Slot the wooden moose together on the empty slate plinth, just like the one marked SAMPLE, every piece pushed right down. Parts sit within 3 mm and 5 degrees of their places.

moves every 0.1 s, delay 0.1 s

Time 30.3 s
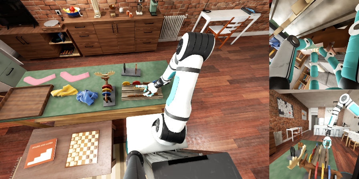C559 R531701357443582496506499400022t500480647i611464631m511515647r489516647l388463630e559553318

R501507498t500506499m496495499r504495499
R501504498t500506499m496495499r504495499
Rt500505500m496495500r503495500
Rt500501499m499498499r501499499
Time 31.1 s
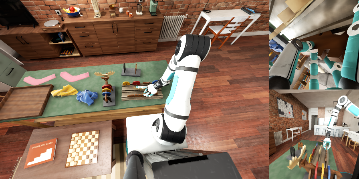C559 R531704357443582496506499400006t500488646i608465633m506509647r493509646l390464631e560556320

R501480498i496501503r512483486l506502505
R500470500i498501502l506502505
R498462508l506502504
R495458516m488481485l506502504
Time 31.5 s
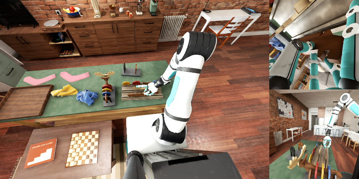C559 R531698356443582496506500400005t500489646i600467640m506508646r494508646l395466636e559550314

R493460526i499500500l506502504
R492465534500500501500i499500500l506502504
R490471540i498500501l506502503
R490475543500501501500i496501503l503501502
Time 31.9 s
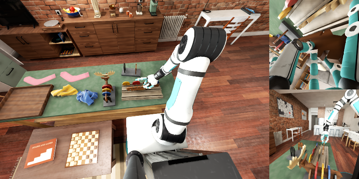C559 R528679368443582496506500400005t500489646i599468640m506508646r494508646l403469642e555543306

R489478544500502501500i495502503l502501501
R489481544500503500500i497501502l503501501
R488483545501503500500i501500499l501500500
R488485546501504501500i500500499l502500501
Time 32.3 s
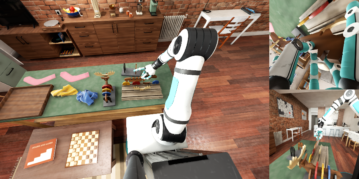C559 R523669387443582497503499400005t500489646i595469643m506508646r494508646l408470644e552546310

R488487547501504501500i499500500r511483487l502501501
R489490547500504500500i497501501
R488492547500504500500i495502502
R488493547501504501500
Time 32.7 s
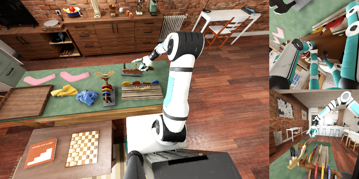C560 R518664409443582500498499400005t500489646i594469643m506508646r494508646l410471645e550553318

R488495547501504501500
R489498544501504500500
R490502538501503500500
R492505531501502501500
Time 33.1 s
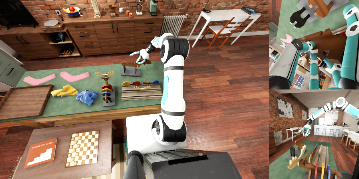C560 R513662427443582503494499400005t500489646i590471644m506508646r494508646l411471645e548565329

R495509522
R497513514
R498513505
R500510499
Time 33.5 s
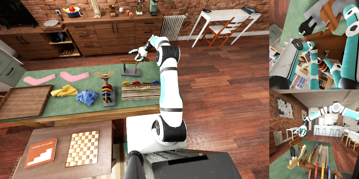C560 R509666441443582504491499400005t500489646i590471644m506508646r494508646l411471645e547578337

R501504496
hold
R501502495
hold
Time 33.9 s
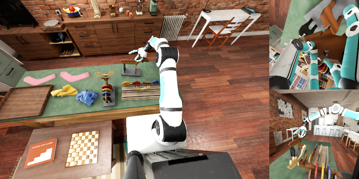C560 R509668442443582505491500400005t500489646i590471644m506508646r494508646l411471645e546579337

hold
R502503494501500501500
R503505493502500502500
R502507494501500502500
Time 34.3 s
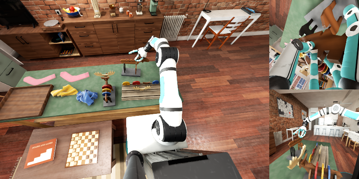C560 R509668442443582506491501400005t500489646i590471644m506508646r494508646l411471645e547578337

R501507496
R501508496
R501509497
R501513497
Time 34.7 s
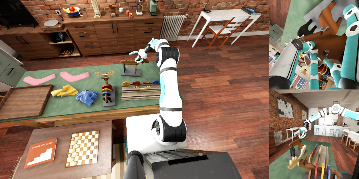C560 R510671442442581506491501400005t500489646i590471644m506508646r494508646l411471645e547579337

R500516497t500524483i499500501m488481484r510483488
R500517497
R501517497
R501515496
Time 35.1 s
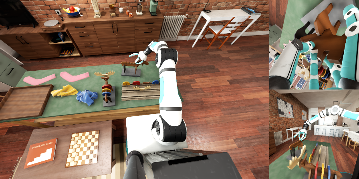C560 R510677442442581506491501400005t500489646i590471645m506508646r494508646l411471645e547582339

R501511496
R500506496
hold
R501502496
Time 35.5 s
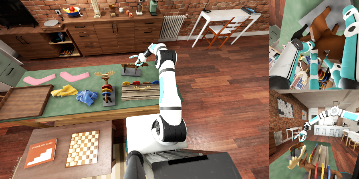C560 R510682442442581507491502400005t500489646i589471645m506508646r494508646l411471645e547585340

R501502496
Rt500518488m491485489r508487491
R500503496t500507496m497495496r503495497
R500504496t500499500m501500500r500501500
hold
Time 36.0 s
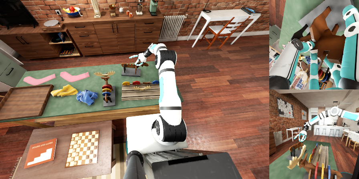C560 R510682442442581507491502400007t500488646i589471645m506509646r493509646l411471645e547585340

Rt500499500m501500500r500500499
Rm501501500r500500499
Rt500498499m503503500r499502499
R500499496t500493499i508497496m507508500r497506500l492497496
R501496496t500488499i513496492m511512500r495508500l487496492
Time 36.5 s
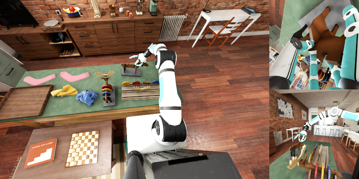C560 R510683442442581506491501400010t500485646i589471645m505510646r491510646l411471645e547586340

R502491497t500491501i516495490m511512501r495507501l484495489
R503487496t500497501i515495490m505506501r497505501l485495489
R506479495i511497492m500501501
R510471494i508498494m498498501
